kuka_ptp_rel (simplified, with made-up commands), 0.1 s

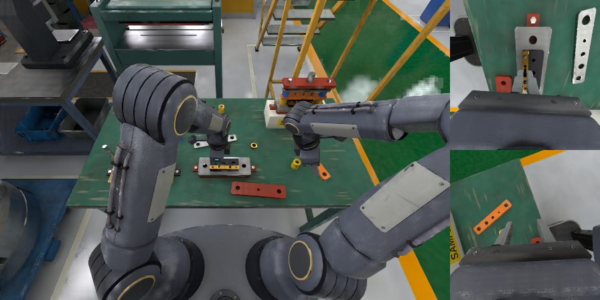R joints 10 23 18 117 -57 74 -32, 361 -310 204, -13 -49 -86, -97 26 0, 52. L joints -45 52 -28 102 5 38 106, 431 24 106, 0 0 -100, 100 -9 0, 8. Torso joints 582. Base. Head 0 56. Camera 44 -1 764, 56 0 -83, 0 -100 0

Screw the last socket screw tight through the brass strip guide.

L: PTP_REL {A1 0.28, A2 0.51, A3 0.16, A4 -0.01, A5 0.12, A6 -0.54, A7 -0.12}
L: GRIP(0.0)
